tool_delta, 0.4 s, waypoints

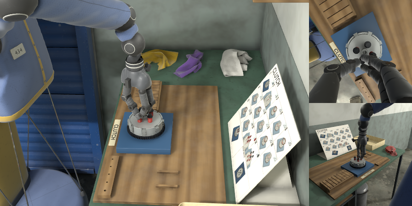R -83 878 1264, 1 100 0, 81 -1 -58, 0, tips 0 -11 177, 15 9 178, -15 11 178. Base. Camera 1805, -2 56 83, 100 3 0

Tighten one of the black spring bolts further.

R502501500500500560500t500512494i500491496m500492497 B500500500
